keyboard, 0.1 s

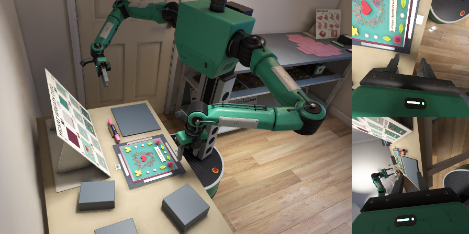R -269 721 1144, 39 44 -81, -18 90 40, 36. L 147 724 687, 0 100 1, 90 0 44, 60. Base. Camera 1666, 9 62 78, 99 -14 0

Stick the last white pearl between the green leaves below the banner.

esc
